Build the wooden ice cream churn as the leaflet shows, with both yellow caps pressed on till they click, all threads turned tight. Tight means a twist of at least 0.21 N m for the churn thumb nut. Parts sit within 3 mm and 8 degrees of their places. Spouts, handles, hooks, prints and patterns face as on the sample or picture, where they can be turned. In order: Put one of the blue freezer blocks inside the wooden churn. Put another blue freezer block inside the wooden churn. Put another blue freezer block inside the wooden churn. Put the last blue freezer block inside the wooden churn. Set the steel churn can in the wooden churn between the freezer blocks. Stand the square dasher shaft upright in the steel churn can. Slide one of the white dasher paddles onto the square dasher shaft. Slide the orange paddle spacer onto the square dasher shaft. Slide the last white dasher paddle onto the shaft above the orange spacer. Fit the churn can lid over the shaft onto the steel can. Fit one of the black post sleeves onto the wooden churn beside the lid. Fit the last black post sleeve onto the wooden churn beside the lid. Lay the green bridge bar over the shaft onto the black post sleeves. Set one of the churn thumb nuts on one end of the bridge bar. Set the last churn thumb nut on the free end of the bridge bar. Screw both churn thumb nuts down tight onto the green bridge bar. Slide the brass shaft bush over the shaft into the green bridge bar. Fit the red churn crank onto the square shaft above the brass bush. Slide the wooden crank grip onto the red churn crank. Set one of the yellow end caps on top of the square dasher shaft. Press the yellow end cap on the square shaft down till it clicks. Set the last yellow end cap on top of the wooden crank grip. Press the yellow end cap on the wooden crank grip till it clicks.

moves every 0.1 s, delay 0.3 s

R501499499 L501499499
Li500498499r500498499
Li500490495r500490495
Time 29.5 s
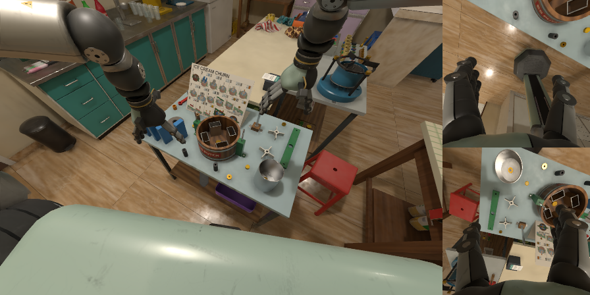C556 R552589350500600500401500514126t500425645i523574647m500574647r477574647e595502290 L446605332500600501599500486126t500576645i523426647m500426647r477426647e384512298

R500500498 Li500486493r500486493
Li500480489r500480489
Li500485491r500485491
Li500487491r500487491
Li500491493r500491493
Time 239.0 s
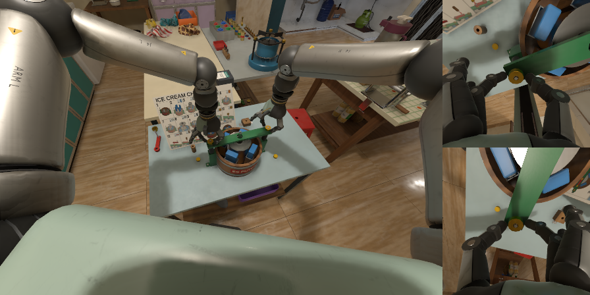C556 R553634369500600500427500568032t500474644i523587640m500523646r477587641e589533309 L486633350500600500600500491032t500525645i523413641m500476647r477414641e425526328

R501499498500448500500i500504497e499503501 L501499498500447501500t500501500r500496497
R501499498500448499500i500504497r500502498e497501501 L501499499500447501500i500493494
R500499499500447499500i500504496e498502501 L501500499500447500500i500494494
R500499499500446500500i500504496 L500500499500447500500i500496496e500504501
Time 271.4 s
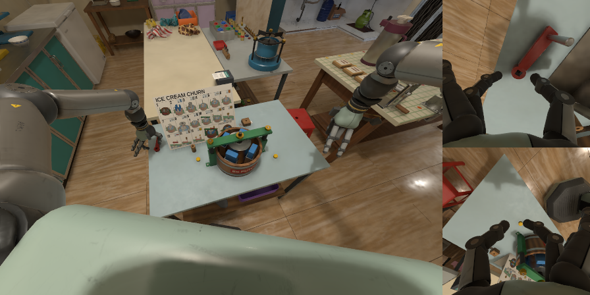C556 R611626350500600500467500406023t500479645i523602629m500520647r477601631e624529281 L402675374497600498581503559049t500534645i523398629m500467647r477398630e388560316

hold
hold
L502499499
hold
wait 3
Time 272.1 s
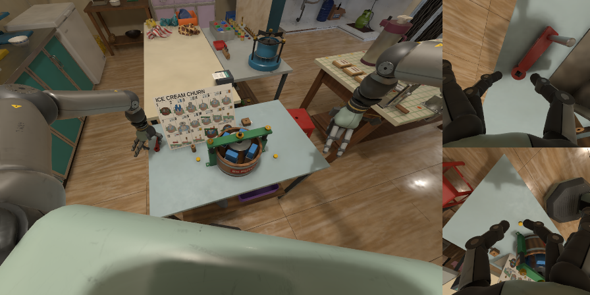C556 R611626350500600500467500406023t500479645i523602629m500520647r477601631e624529281 L402675374497600499581503559049t500534645i523398629m500467647r477398630e388560316

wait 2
L503506497t500497500m500503500
L505512496499501500500m500505499
L504513497t500489498i500504504m500516497r500504503
L502512498t500498500i500499500m500502500r500499499
L500507498t500493499i500501501m500508499r500500501
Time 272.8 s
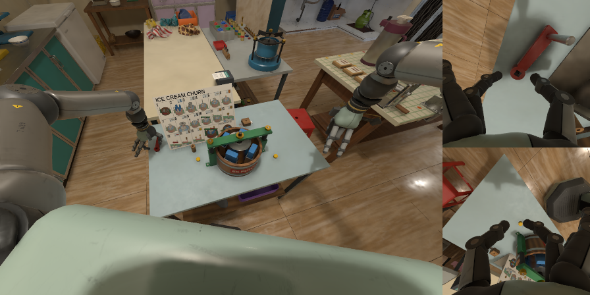C556 R611626350500600500467500406023t500479645i523602629m500520647r477601631e624529281 L403677374497600499581503559049t500534645i523398629m500468647r477398630e388561317

Lt500502501i500499499m500494502r500497498
Li500498498m500495501
hold
Lt500499500i500498498m500502500
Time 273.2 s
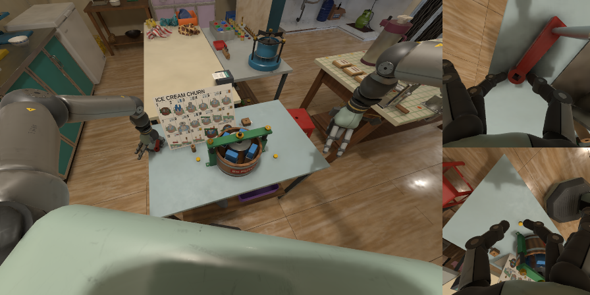C556 R611626350500600500467500406023t500479645i523602629m500520647r477601631e624529281 L404682373497600498581504558035t500528644i523399630m500476645r477398630e390564318

Lt500494500m500507500
L500500500t500491500m500510500
Lt500495500m500505500
Lt500495500m500501500
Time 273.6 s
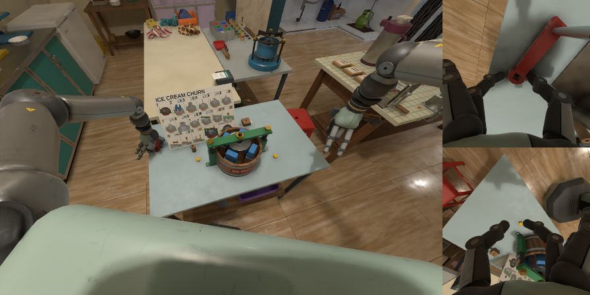C556 R611626350500600500467500406023t500479645i523602629m500520647r477601631e624529281 L404682373497600498581504558039t500529645i523399631m500472646r477397629e390564318

Lt500492498i500499499m500512496r500501501
Lt500484494i500501501m500525489r500504504
Lt500478490i500504504m500535482r500507506
L500499498i500506505m500533483r500507506
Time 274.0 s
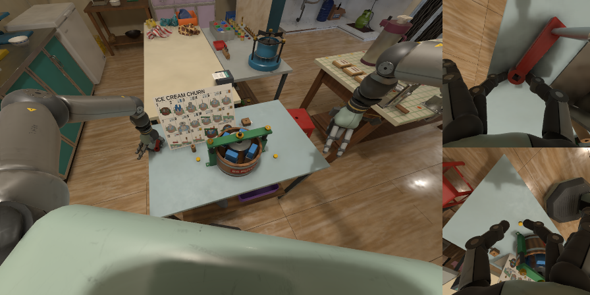C556 R611626350500600500467500406023t500479645i523602629m500520647r477601631e624529281 L404682374497600498581503558028t500524645i523400632m500478647r477397629e391564318

L499495498t500478490i500507505m500534483r500506505
L499490498t500478491i500506505r500507505
L498482497500501500500i500505503r500506504
L496474496500502500500
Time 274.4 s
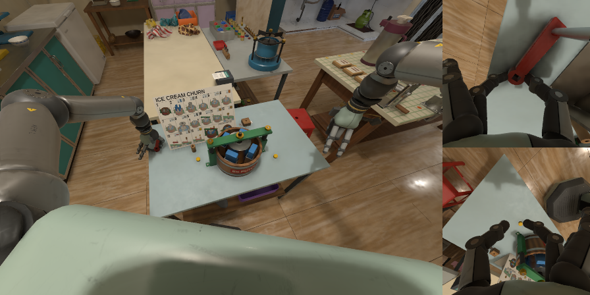C556 R611626350500600500467500406023t500479645i523602629m500520647r477601631e624529281 L404682373497600498581503558024t500522644i523404635m500480646r477403634e391564318

L495465495500505500500r500505503
L494458493500507500500r500506503
L494453493500509500500e484480487
L494450492500511500500r500505503e484481485
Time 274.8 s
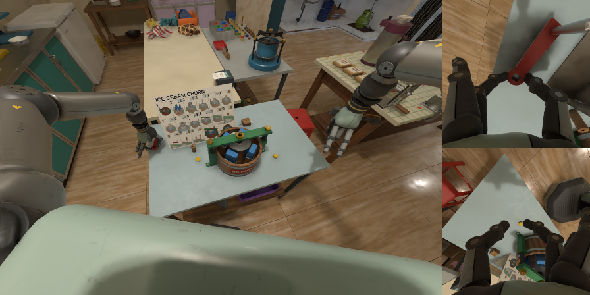C556 R611626350500600500467500406023t500479645i523602629m500520647r477601631e624529281 L403675372497600498582504557024t500522644i523413641m500480646r477410639e387560316

L498449492500512500500r500505503
L504449492500513499500
L514454492499513500500r500502501e499479496
L525459493500514500500e505478501
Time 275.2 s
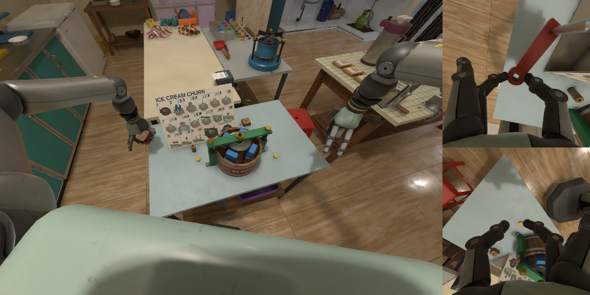C556 R611626350500600500467500406023t500479645i523602629m500520647r477601631e624529281 L400656369497600499589504545024t500522644i523416643m500480646r477416642e379550309

L536466494500515500500
L543473494499516500500
L548480495499516500500e520484516
L550485495500516499500e524485518
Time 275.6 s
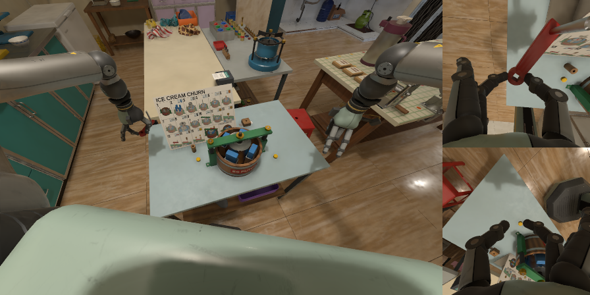C556 R611626350501600500467500406023t500479645i523602629m500520647r477601631e624529281 L406636366497600500597503526024t500522644i523416643m500480646r477420645e377541305

L552488496500516499500e526487519
L552491496500516499500e532483520
L552492497500517499500e535483520
L551493496500516500500e535489519
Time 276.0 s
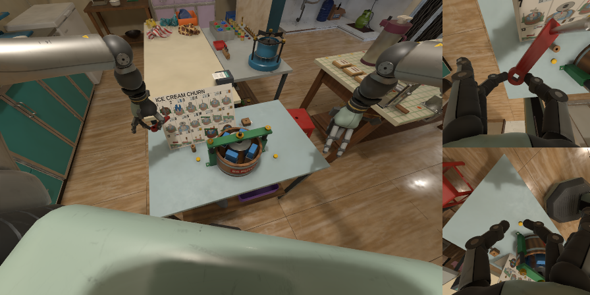C556 R611626350500600500467500406023t500479645i523602629m500520647r477601631e624529281 L426626364496600500600504501024t500522644i523416643m500480646r477420644e384534310

L552493496500516499500e535493518
L552493496500516499500e537494517
L552493497501516499500e539495516
L551494496500515499500e540495514
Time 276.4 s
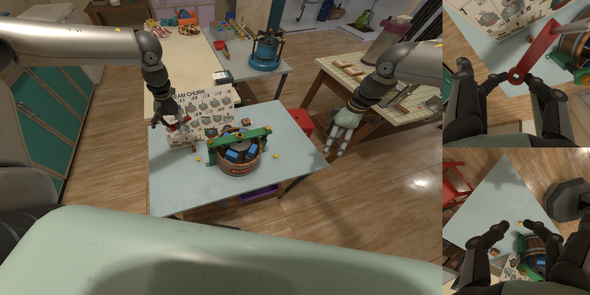C556 R611626350500600500467500406023t500479645i523602629m500520647r477601631e623529281 L448623363496600500597504477024t500522644i523416643m500480646r477420644e398527318

L551493496500515499500
L551493497501514499500
L552493496500513499500
L551493496500512499500
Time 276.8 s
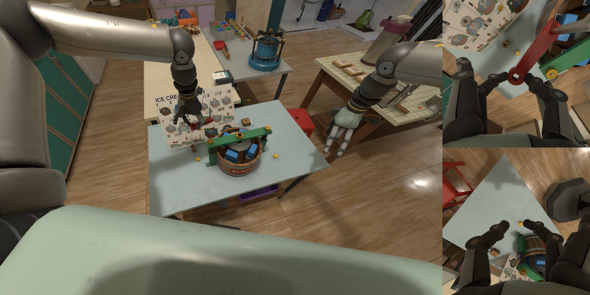C556 R611626350500600500467500406023t500479645i523602629m500520647r477601631e623529281 L471621362497600501589503454024t500522644i523416643m500480646r477420644e414525325

L550494496501512499500
L549495496501511499500
L544498497500508499500
L538502498500505499500
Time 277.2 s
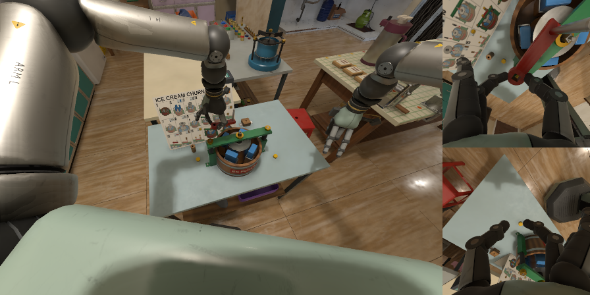C556 R611626350500600500467500406023t500479645i523602629m500520647r477601631e623529281 L493618361497600502578503437024t500522644i523416643m500480646r477420644e433523328

L527506499
L517509499500501499500
L507508499
L501506499
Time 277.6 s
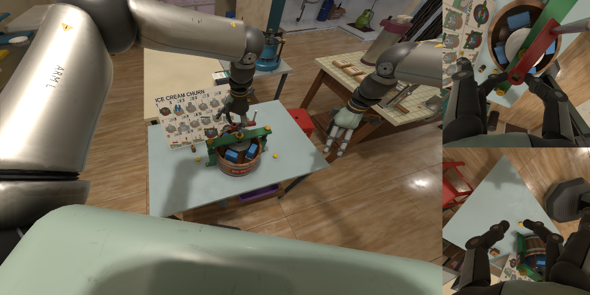C556 R611626350500600500467500406023t500479645i523602629m500520647r477601631e623529281 L513618360498600502569503428024t500522644i523416643m500480646r477420644e451524328

L499503499501500500500
hold
hold
hold
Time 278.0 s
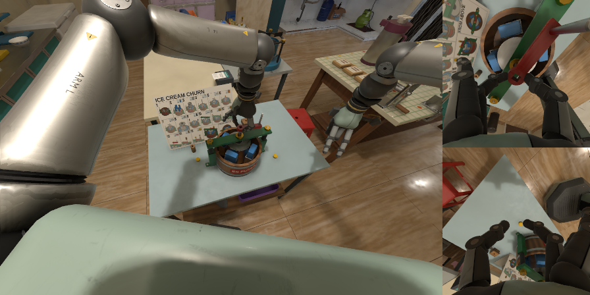C556 R611626350500600500467500406023t500479645i523602629m500520647r477601631e623529281 L518622360498600502568503427024t500522644i523416643m500480646r477420644e456527329

hold
hold
L497499498
hold
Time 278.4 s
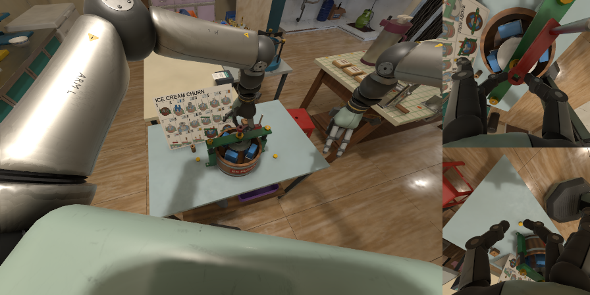C556 R611626350500600500467500406023t500479645i523602629m500520647r477601631e623529281 L518622360498600503568504427024t500522644i523416643m500480646r477420644e456527329

hold
hold
hold
hold
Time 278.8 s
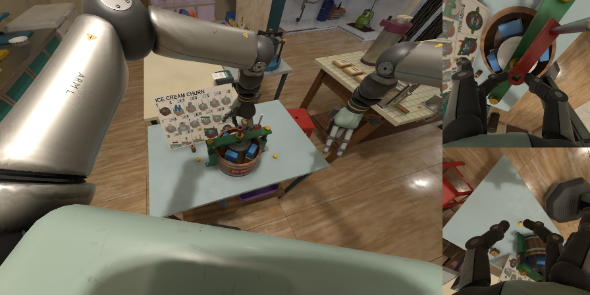C556 R611626350500600500467500406023t500479645i523602629m500520647r477601631e623529281 L518622360498600503568504427024t500522644i523416643m500480646r477420644e456527329

hold
L499499499501500499500
L499500499
L498500499502500498500
L498500498502500498500
L499500498502500498500
L499500498502500498500
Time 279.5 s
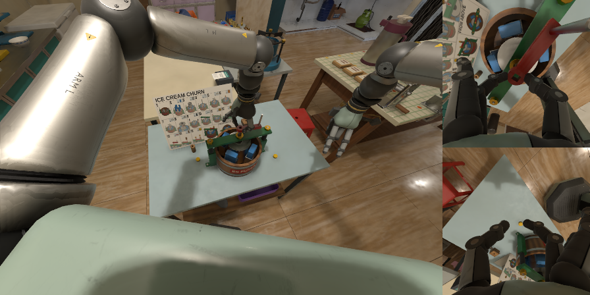C556 R611626350500600500467500406023t500479645i523602629m500520647r477601631e623529281 L518622360498600503568504427024t500522644i523416643m500480646r477420644e455527329

L499500498502500498500
L499500499502500498500
L499500499502500498500
L499500499502500498500
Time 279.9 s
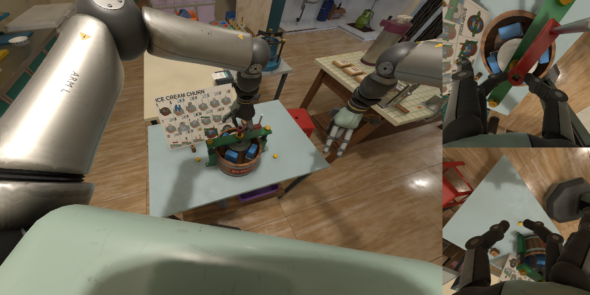C556 R611626350500600500467500406023t500479645i523602629m500520647r477601631e623529281 L518623360501600506568504427024t500522644i523416643m500480646r477420644e453527329

L499501498
L498503498
L498504499
L499504499
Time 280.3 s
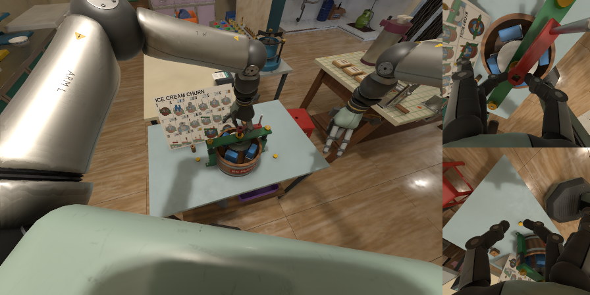C556 R611626350500600500467500406023t500479645i523602629m500520647r477601631e623529281 L518623360504599509568504427024t500522644i523416643m500480646r477420644e450527330

L499504499
L499504499
L499504499
L499505499
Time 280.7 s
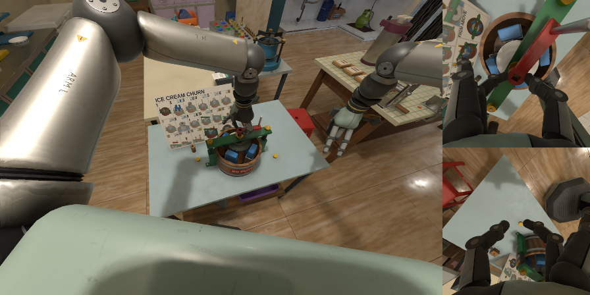C556 R611626350500600500467500406023t500479645i523602629m500520647r477601631e623529281 L518626360504599509568504427024t500522644i523416643m500480646r477420644e450528330

L499505499501498500500
L498504499501496500500
L498503498500497500500
L499503499500498500500
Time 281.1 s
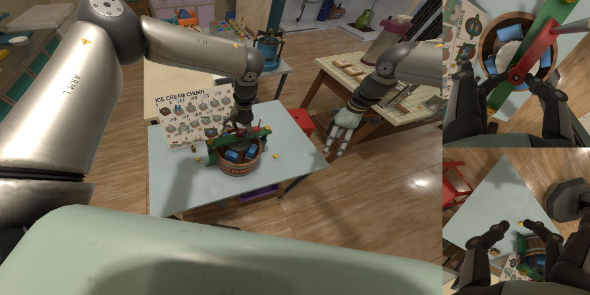C556 R611626350500600500467500406023t500479645i523602629m500520647r477601631e623529281 L518628360504599509568504427024t500522644i523416643m500480646r477420644e451530330

hold
hold
hold
L498500498t500489496i500497499m500518493
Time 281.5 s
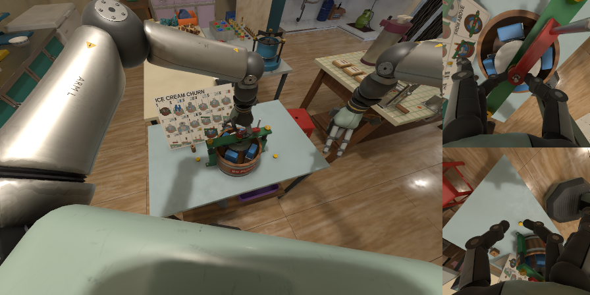C556 R611626350500600500467500406023t500479645i523602629m500520647r477601631e623529281 L518630360503599510571505430024t500522644i523416643m500480646r477420644e451531331

Lt500501500i500499500m500501500
Lm500499500
L499499499500499500500i500502501
Lt500500499
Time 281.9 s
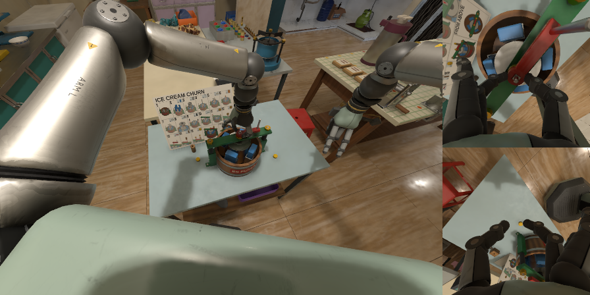C556 R611626350500600500467500406023t500479645i523602629m500520647r477601631e623529281 L518630360503599510572505430025t500522644i523416643m500480646r477420644e451532331

L499499499t500501500i500501500m500499500r500499499
L499498499t500505500i500495497m500495500r500495497
L499496499t500510500i500488492m500490500r500487492
L498491499t500512500i500487491m500489500r500486492
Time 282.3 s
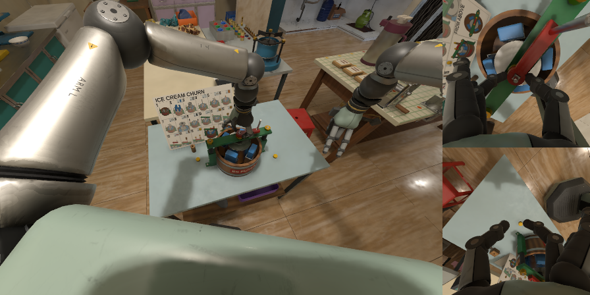C556 R611626350500600500467500406023t500479645i523602629m500520647r477601631e623529281 L518630360503599510572505431029t500524644i523417643m500477646r477420644e451532331

L497485499t500513500i500487490m500489500r500487491
L494478500500499499500t500512500i500491493m500489500r500490492
L486475502500496499500t500512500i500494495m500489500r500493494
L470482505501492499500i500497497r500495496
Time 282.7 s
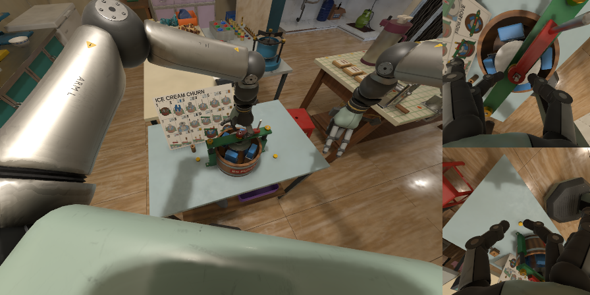C556 R611626350500600500467500406023t500479645i523602629m500520647r477601631e623529281 L518629360503599510572505431045t500532644i523408638m500469646r477409638e451531331

L458495506501490499500i500498498m500495500
L452505507501487499500r500499499e464502500
L451511508501485499500e463505499
L451514507501484499500
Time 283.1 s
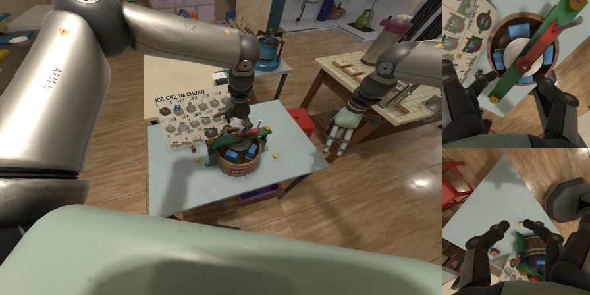C556 R611626350500600500467500406023t500479645i523602629m500520647r477601631e623529281 L511620361503599511576505436069t500544645i523399630m500457647r477399630e443526330

L451516507502483499500r500499499
L452518507502483500500
L455519506502483500500
L456524506502483500500
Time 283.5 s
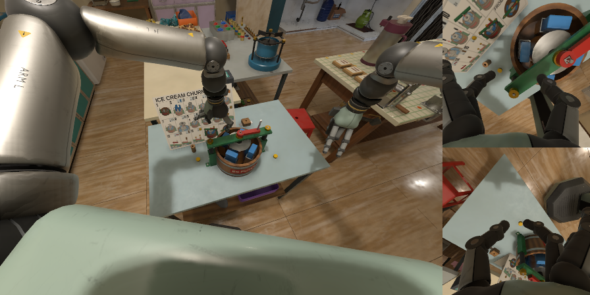C556 R611626350500600500467500406023t500479645i523602629m500520647r477601631e623529281 L491624365503599513589504454073t500546644i523398629m500455647r477398630e426527329

L459528506502483500500
L464533505503484500500
L470537504503485500500
L478542502502486500500e496523502
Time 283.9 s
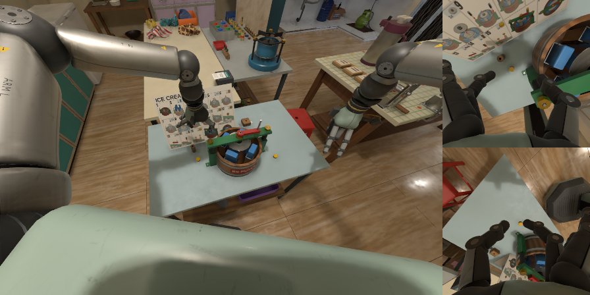C556 R611626350500600500467500406023t500479645i523602629m500520647r477601631e623529281 L472633368500599517598504478074t500547644i523398629m500455647r477398629e411534327

L487542501502488500500
L494538500502491500500
L498531499501495500500
L499521498501498500500
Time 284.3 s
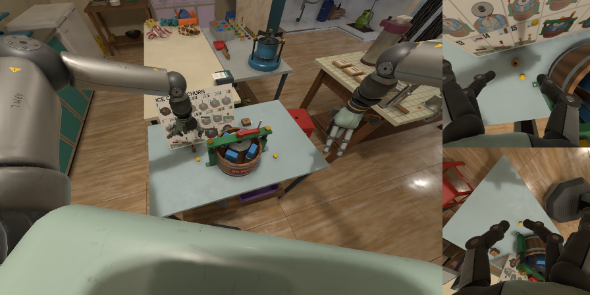C556 R611626350500600500467500406023t500479645i523602629m500520647r477601631e624529281 L459650370496598519600504502074t500547644i523398629m500455647r477398629e406543326

L499514498
L500506499
hold
hold
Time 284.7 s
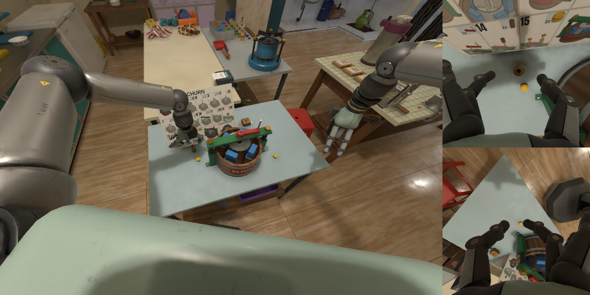C556 R611626350500600500467500406023t500479645i523602629m500520647r477601631e623529281 L457664371494598520599504511074t500547644i523398629m500455647r477398629e407552328

hold
hold
L500499499
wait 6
L501506499t500496500m500504500
L503512500t500493500m500507500
L502516500t500489500m500510500
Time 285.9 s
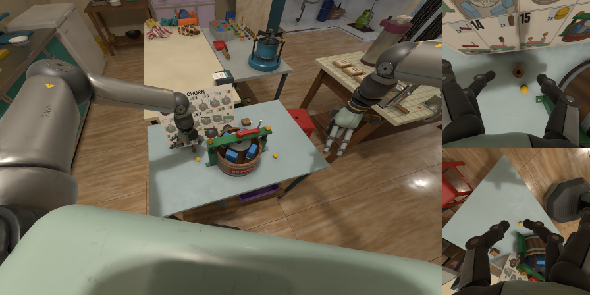C556 R611626350500600500467500406023t500479645i523602629m500520647r477601631e623529281 L457666371494598520599504511074t500547644i523398629m500455647r477398629e408553328

L501518500t500488500m500511500
L499515499t500488500m500512500
L499510498t500489500m500512500
L500505499t500489500m500512500
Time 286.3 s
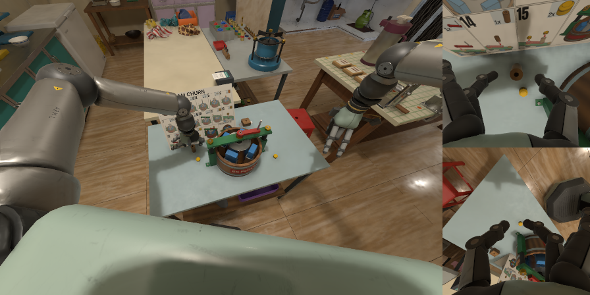C556 R611626350500600500467500406023t500479645i523602629m500520647r477601631e623529281 L458671371494598520599504511062t500541645i523398629m500461647r477398629e410556329

Lt500489500m500512500
Lt500488500m500510500
Lt500495500m500505500
Lt500500499m500502499
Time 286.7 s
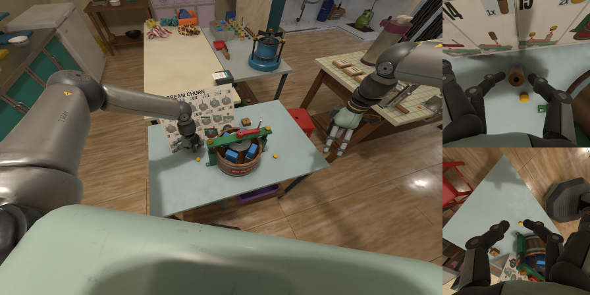C556 R611626350500600500467500406023t500479645i523602629m500520647r477601631e623529281 L458676371494598520599504511036t500529645i523398629m500475647r477398629e411559329

Lt500493497i500503502m500515494r500503502
Lt500484493i500506505m500527487r500506505
L499498499t500477490i500506505m500533482r500506505
L499495499i500506505m500530484r500506505
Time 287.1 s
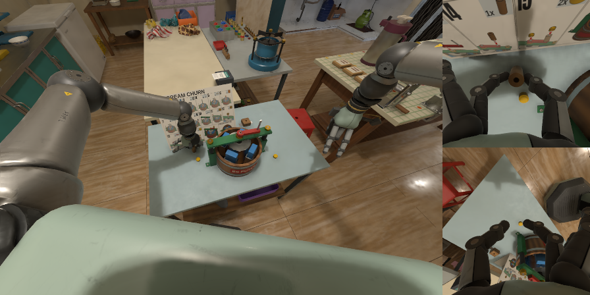C556 R611626350500600500467500406023t500479645i523602629m500520647r477601631e623529281 L458676371494598520599504511023t500522645i523398629m500481647r477398629e411559329

L499491499i500506505r500506505
L500483499i500507505m500530484r500507505
L501474499500501500500i500507504r500507504
L502465499499502500500i500507504r500507504
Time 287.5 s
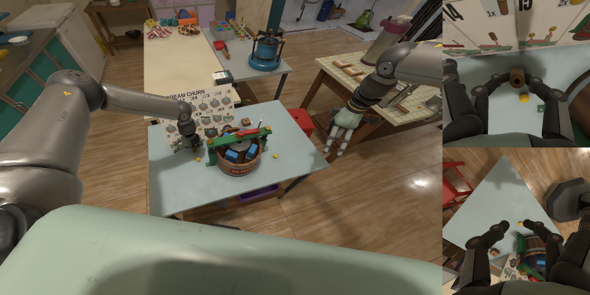C556 R611626350500600500467500406023t500479645i523602629m500520647r477601631e623529281 L458675371494598520599504511018t500521644i523404634m500485645r477404634e411559329

L505459500499502500500i500507504r500507504e502473500
L512455500500503501500i500507504r500507504e507472501
L519454498499504501500i500507504r500507504
L526457498499504501500i500506503r500506503
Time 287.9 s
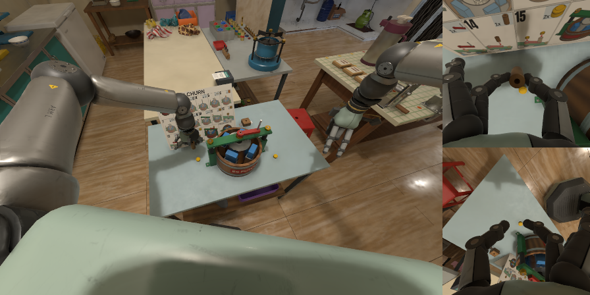C556 R611626350500600500467500406023t500479645i523602629m500520647r477601631e623529281 L459665371495598520599504510018t500521644i523412640m500485645r477412640e409553328

L531460498499505501500
L536463497499505501500
L540466497499505501500
L543469497499505501500
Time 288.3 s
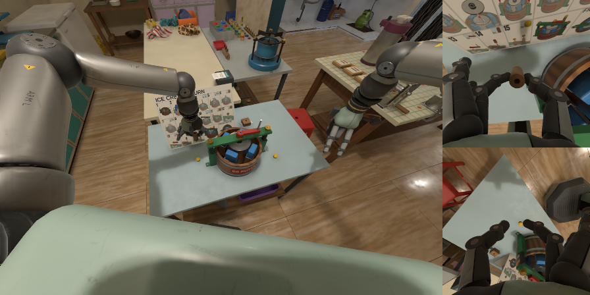C556 R611626350500600500467500406023t500479645i523602629m500520647r477601631e623529281 L467645371495598520600505504018t500520644i523420644m500485645r477420644e412541329

L544471497499506501500e542477501
L543474496499506501500e544476498
L545474496500505500500e544482497
L545475496499505500500
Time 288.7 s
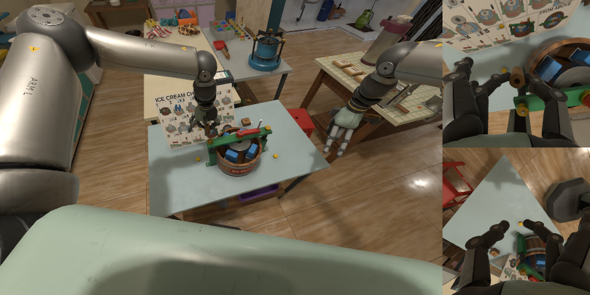C556 R611626350500600500467500406023t500479645i523602629m500520647r477601631e623529281 L484630370494598519600507496018t500520644i523422645m500485645r477422645e425533330

L545475497499505500500e546485492
L545476497500505501500e548484488
L545475497500505501500e547488486
L545475496500505500500
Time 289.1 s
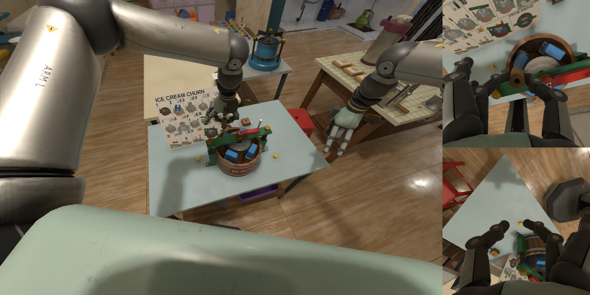C556 R611626350500600500467500406023t500479645i523602629m500520647r477601631e623529281 L503619369494598518599508488018t500520644i523422645m500485645r477422645e444524329

L543477496500504500500
L539481497500503500500
L534487497500502500500
L524495497
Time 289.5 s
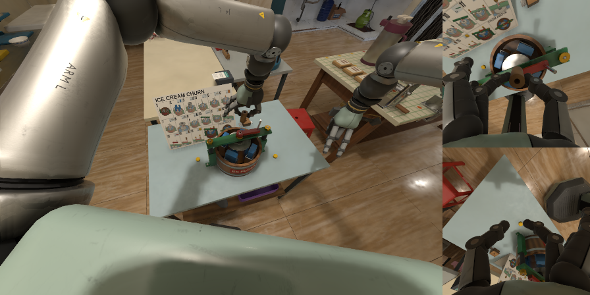C556 R611626350500600500467500406023t500479645i523602629m500520647r477601631e623529281 L523609368494598518598509481018t500520644i523422645m500485645r477422645e463518323

L516502497
L507506498
L500506499
hold
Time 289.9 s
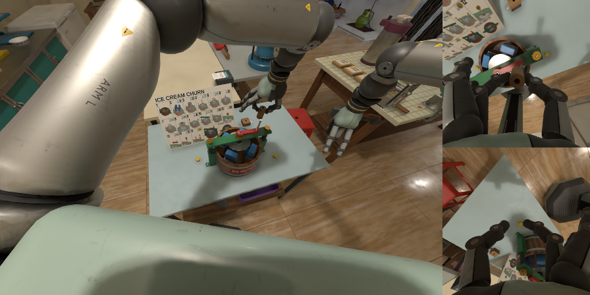C556 R611626350500600500467500406023t500479645i523602629m500520647r477601631e623529281 L539603367494598518597510478018t500520644i523422645m500485645r477422645e479519317

hold
hold
L499499498500501500500
hold
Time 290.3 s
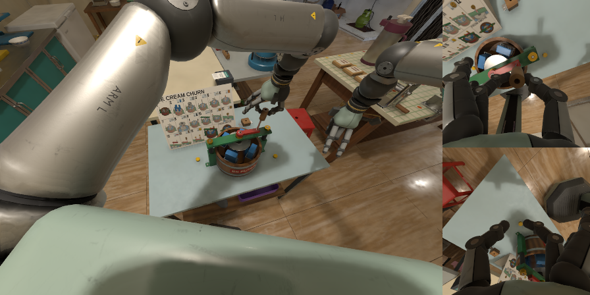C556 R611626350500600500467500406023t500479645i523602629m500520647r477601631e623529281 L541606367494598518597510478018t500520644i523422645m500485645r477422645e482521316

hold
hold
hold
hold
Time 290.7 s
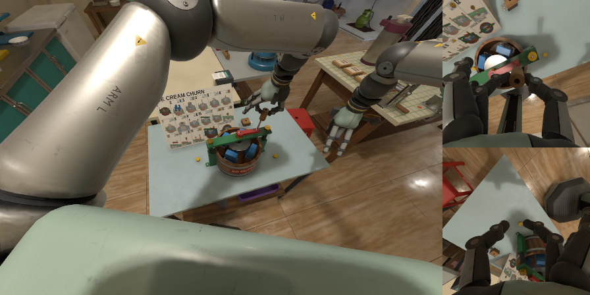C556 R611626350500600500467500406023t500479645i523602629m500520647r477601631e623529281 L541606367494598518597510477018t500520644i523422645m500485645r477422645e482521316

L498499499
hold
L497500499
hold
L497499498
Li500501500m500530485r500501500
hold
L499500499
L498502500
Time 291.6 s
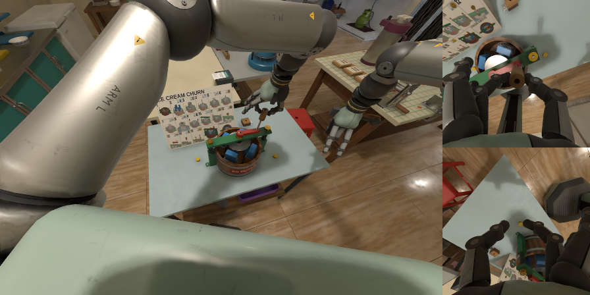C556 R611626350500600500467500406023t500479645i523602629m500520647r477601631e623529281 L541606367494598518597510477018t500520644i523422645m500485645r477422645e481521317

L498504500
L498504499
L498504498
L498504498
